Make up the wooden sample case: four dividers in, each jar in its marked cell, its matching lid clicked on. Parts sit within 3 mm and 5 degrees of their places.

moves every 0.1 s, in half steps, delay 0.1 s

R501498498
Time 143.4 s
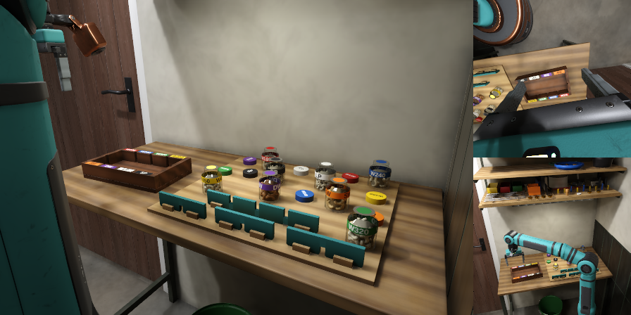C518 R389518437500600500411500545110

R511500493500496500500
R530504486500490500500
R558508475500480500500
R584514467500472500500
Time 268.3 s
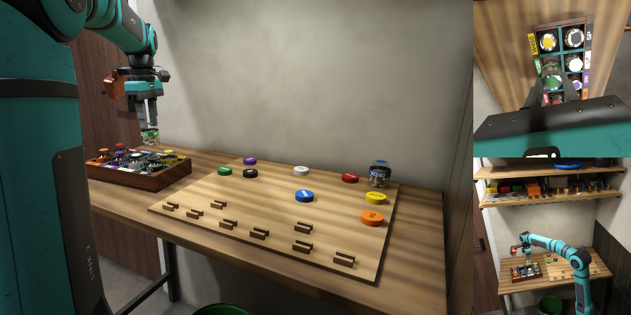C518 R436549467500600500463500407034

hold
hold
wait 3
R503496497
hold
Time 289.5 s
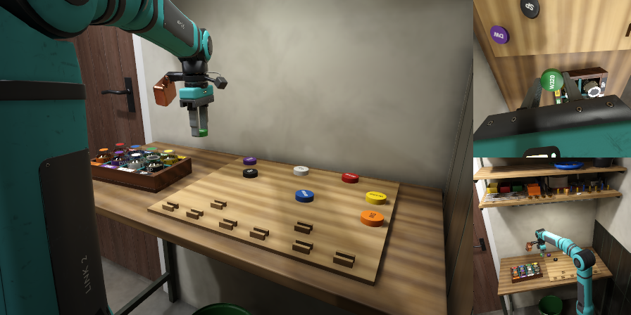C518 R471552462501600500463500407041

R375486519
R375494519
R386502516
R404506514
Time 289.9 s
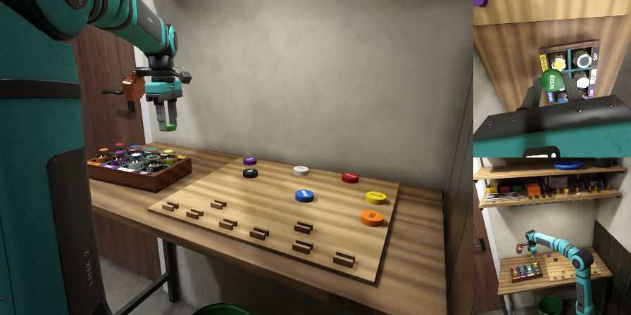C518 R448549466501600500463500407041

R434510508
R462512503
R484508500
hold
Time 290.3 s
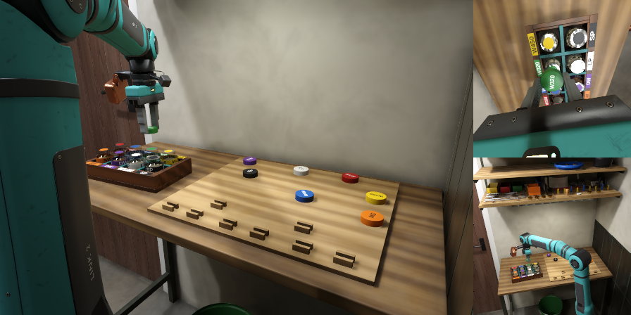C518 R437552468501600500463500407041

R500500498
hold
hold
hold
hold
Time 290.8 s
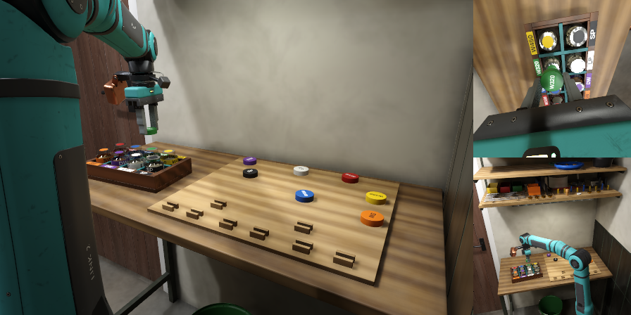C518 R436552468500600500463500407041

hold
R500510498
R500526498
R501544498
R501550498
R501540498
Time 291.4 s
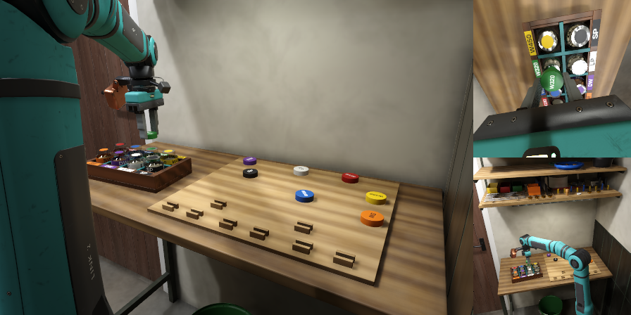C518 R436557468500600500463500407041

R501528496
R501520496
R501520498
R500522498
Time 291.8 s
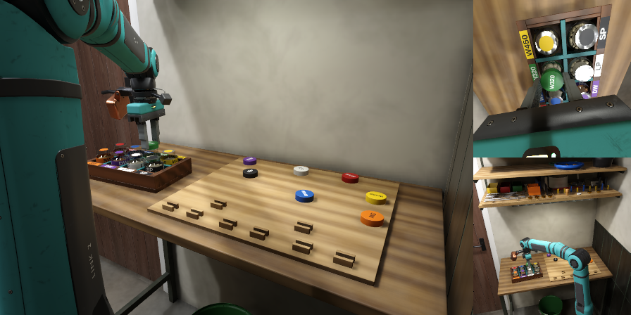C518 R436563467500600500463500407041

R500520498
R500516498
R501514498
hold
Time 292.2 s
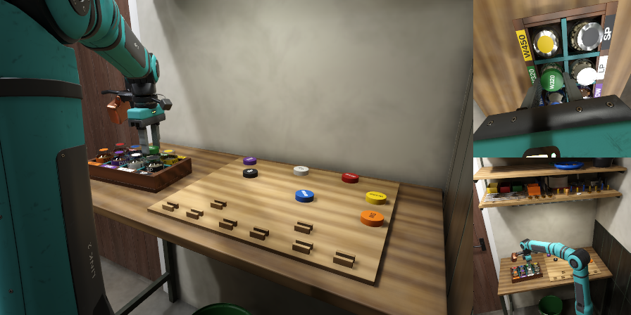C518 R436566467501600500463500407041

hold
R500502498
R500492498
R500486498
R501482498
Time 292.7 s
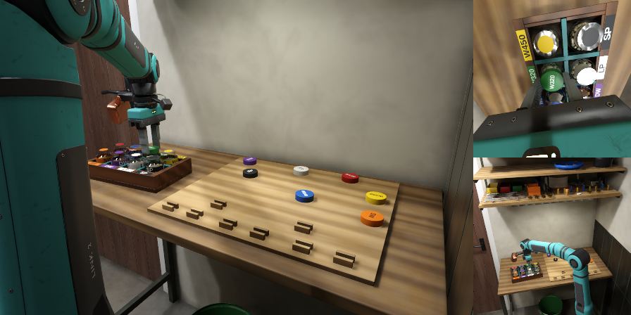C518 R436566468500600500463500407041

hold
hold
hold
R500496498
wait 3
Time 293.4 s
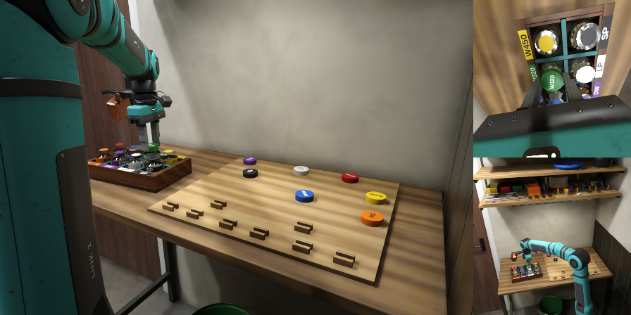C518 R436564468500600500463500407041

R500504498
R500510498
R500510498
R500506498500500502514
hold
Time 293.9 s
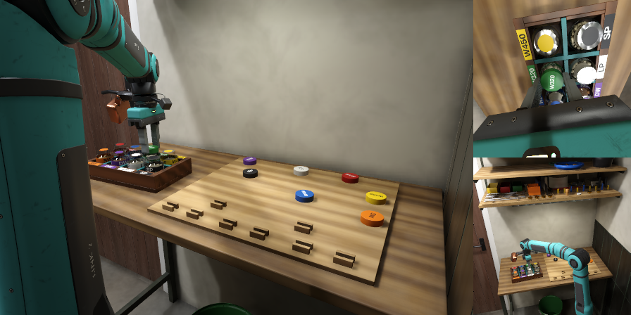C518 R436566468500600500463500407041

hold
hold
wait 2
R501480498
R505462497
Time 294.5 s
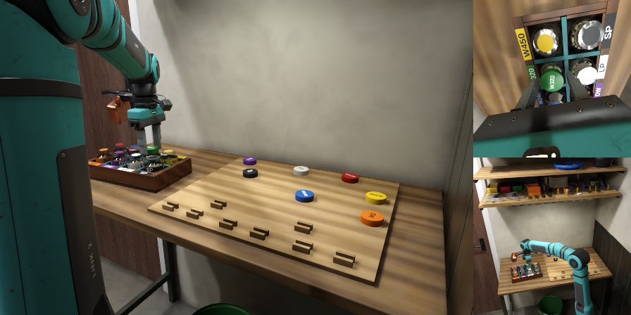C518 R436567468500600500463500407055

R529448493
R554448486
R586460481
R603476476
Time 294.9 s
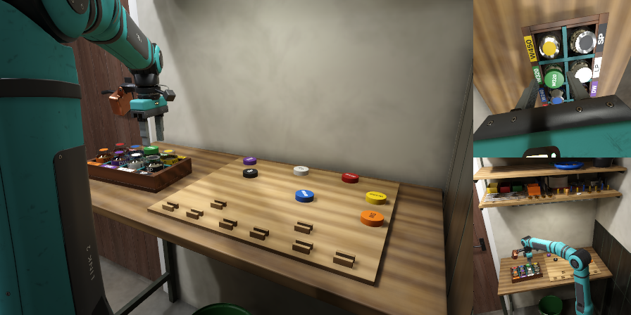C518 R440559467500600500463500407055

R615490475
R617496475
R617498475
R617498473
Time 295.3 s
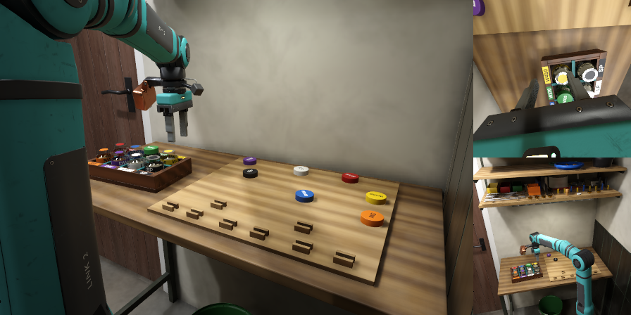C518 R460556463499600500463500407055

R617498473
R617500473
R617506475
R615514475
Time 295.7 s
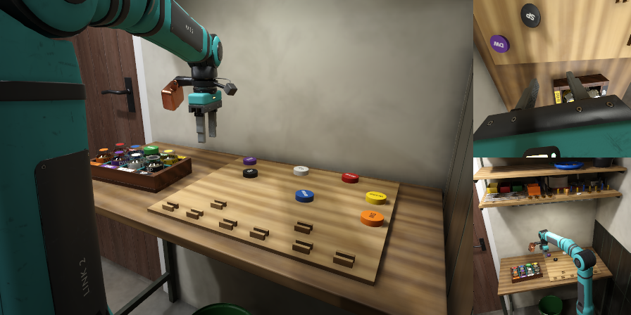C518 R482556458499600500463500407055

R612528476
R601542477
R576556483
R549560488
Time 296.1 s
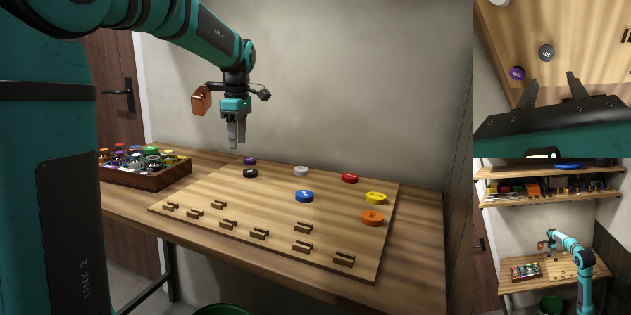C518 R503561454499600500463500407055

R523550494
R509534496
R501516498
R500506498
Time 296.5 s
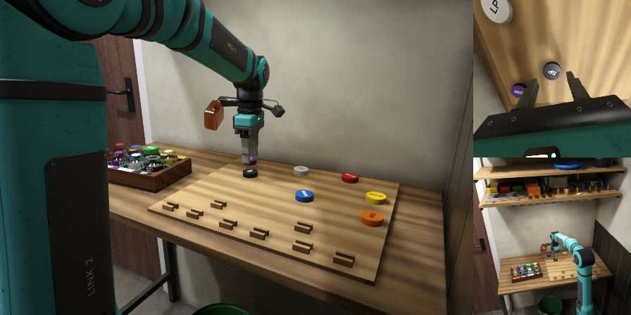C518 R509571453499600500463500407055

hold
hold
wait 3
R498498500
hold
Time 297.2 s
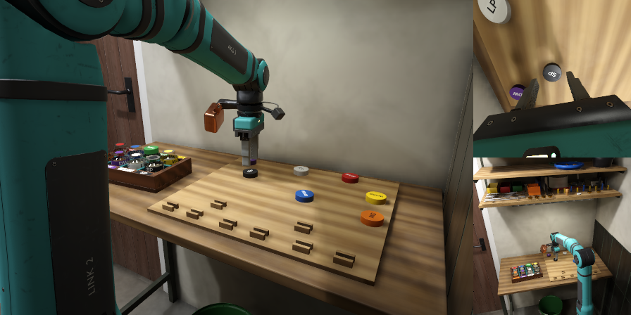C518 R509572453500600500463500407055

hold
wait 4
R499510496
R499524496500498498500
R499536496
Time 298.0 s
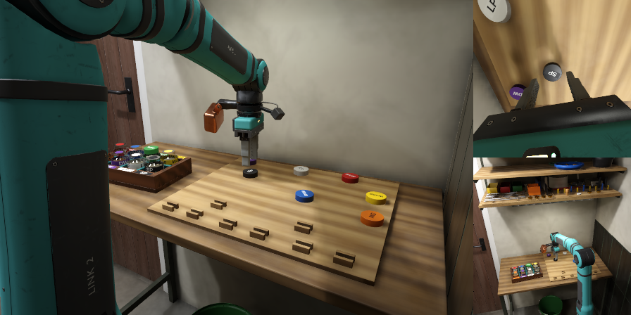C518 R509572453500600500463500407055

R500540498
R500534498
R500522498
hold
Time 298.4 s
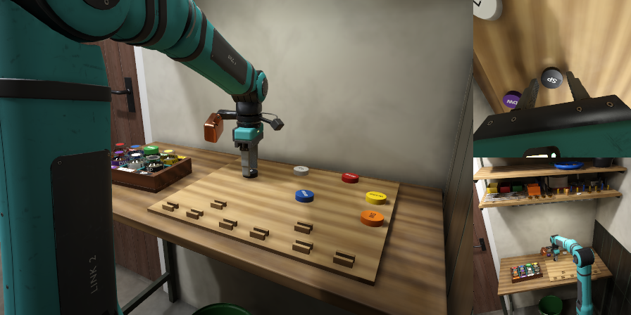C518 R509580453500600500464500407055

hold
R500498498
R500498498500500500460
R500498498500500500460
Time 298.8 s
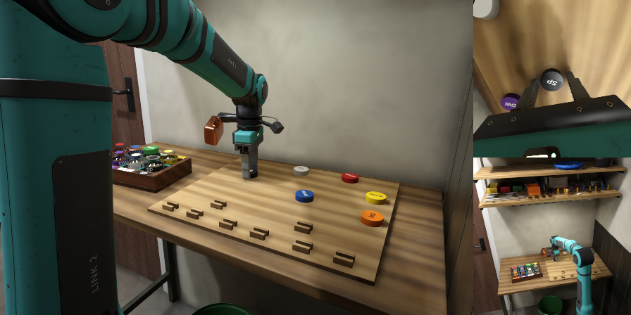C518 R509581453500600500464500407055

R500498498500500500460
R500498498502500500490
R500498498502500500490
R500498498500500500490
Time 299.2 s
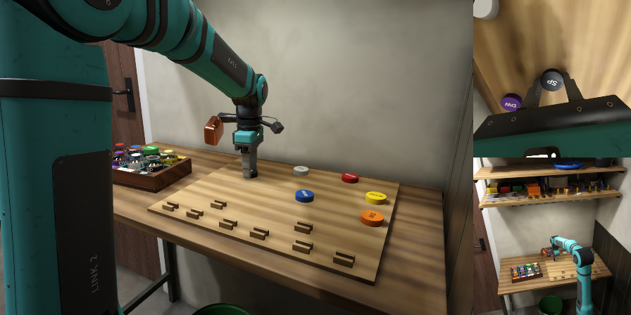C518 R509581453500600500464500407042

hold
hold
hold
hold
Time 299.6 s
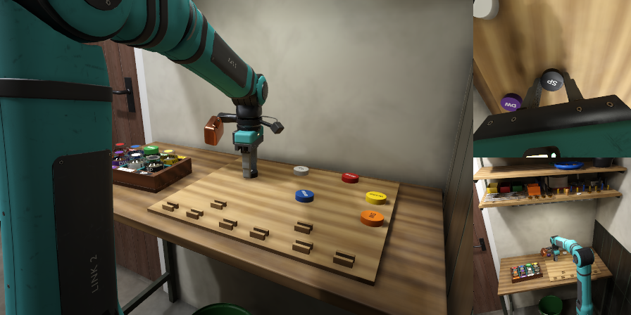C518 R509581453500600500464500407042

hold
R500478498
R498454499
R491420496
R481400497
R457392494
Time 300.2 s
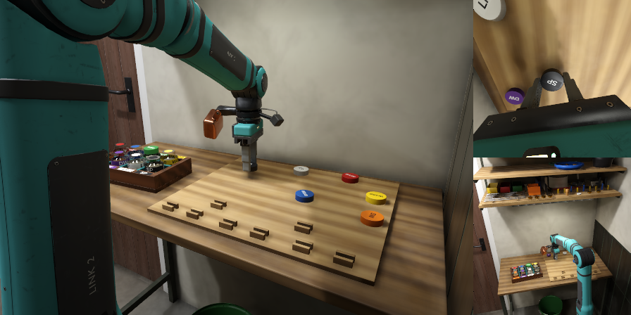C518 R508574453500600500464500407042

R434398492
R411416489
R394436487
R384456488
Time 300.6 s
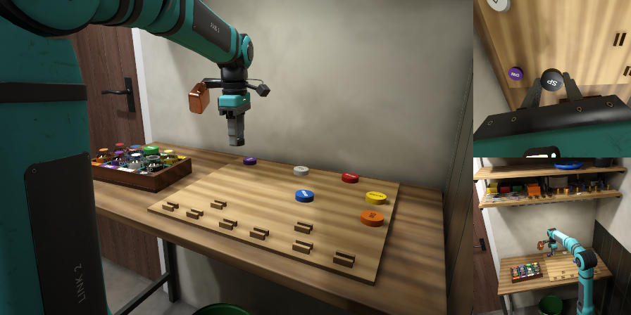C518 R498556452501600500464500407042

R377472485
R375484486
R374494484
R374498484
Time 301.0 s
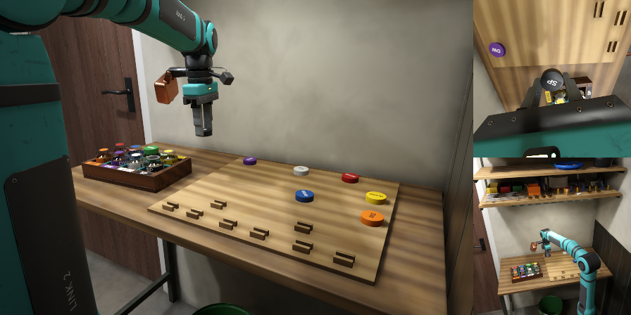C518 R475549449501600500464500407042

R377500485
R387502487
R404506489
R434512492
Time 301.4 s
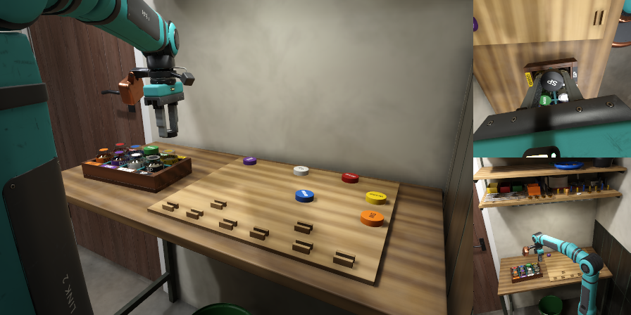C518 R453549447501600500464500407042

R462514495
R484510496
hold
hold
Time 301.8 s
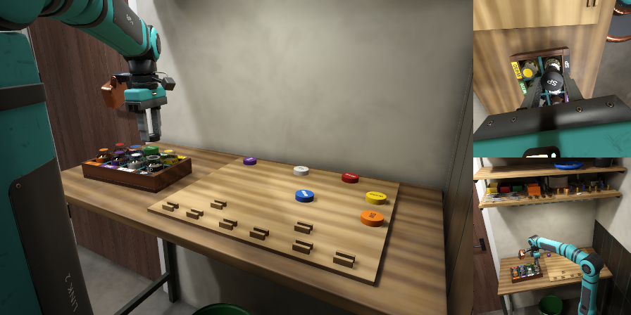C518 R444552446501600500464500407042

R500498498
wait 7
R501496498
hold
hold
R501498498
hold
hold
R500512498500502500500
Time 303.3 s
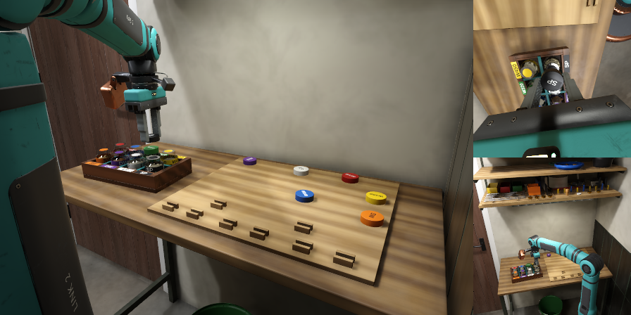C518 R444552446500600500464500407042

R500528498
R500544498
R501550496
R501542496502500501500
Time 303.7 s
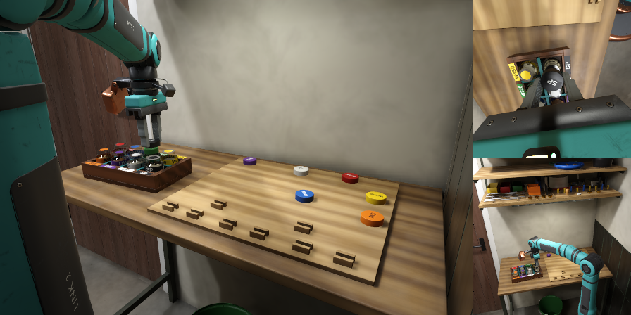C518 R443556446501600499463500407042

R501530496
R500520498
R500520498
R500522498
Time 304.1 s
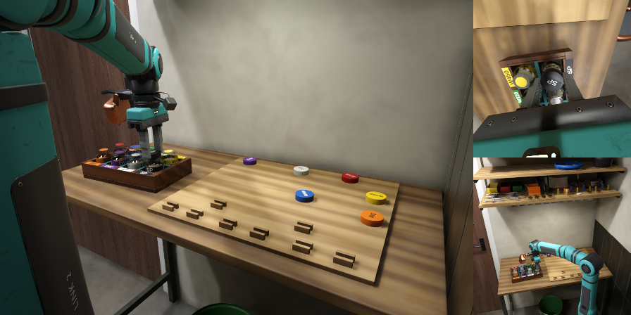C518 R444563446500600500463500407042

R501520498
R501516498
R501516498
hold
